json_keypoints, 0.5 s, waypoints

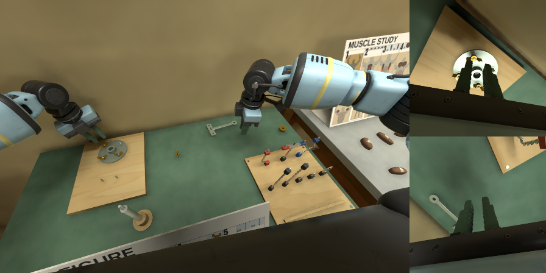R 543 -218 101, 0 0 -100, -98 21 0, 17. L 620 323 72, 6 -10 -99, 49 -86 12, 20. Base. Head -10 52. Camera 202 -13 530, 61 -11 -79, -17 -98 0
{"right": {"points": [543.3, -218.9, 220.9, 560.9, -222.3, 100.8, 524.8, -214.6, 101.0]}, "left": {"points": [612.9, 335.5, 191.0, 629.8, 306.3, 74.2, 610.2, 340.6, 69.5]}, "base": [0.0, 0.0, 0.000], "head": [-0.174, 0.907]}

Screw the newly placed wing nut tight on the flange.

{"right": {"points": [542.7, -218.5, 220.3, 561.0, -221.8, 100.3, 524.9, -213.8, 100.3]}, "left": {"points": [616.5, 328.3, 197.8, 609.0, 304.5, 78.5, 627.2, 343.1, 77.2]}, "base": [0.0, -0.1, 0.000]}
